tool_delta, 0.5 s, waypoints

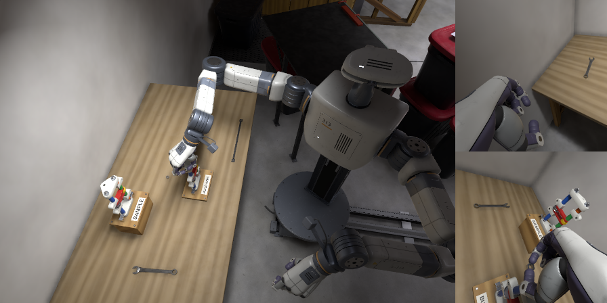R -196 942 545, 1 100 -6, -82 -3 -57, 4, tips 18 31 106, 19 55 108, 7 44 67, -10 41 60, -22 40 54. L 118 879 174, -28 93 23, 71 4 71, 14, tips 17 -26 107, 17 -68 108, 6 -43 74, -10 -40 66, -22 -39 60. Base. Camera 1157, -3 83 56, 100 4 0

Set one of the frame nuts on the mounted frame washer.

R478487495502500490496t500501499i500496498m500499501r500500500l501500500 L500500500t500500500i500500500m500500500r500500500l500500500 B500500500
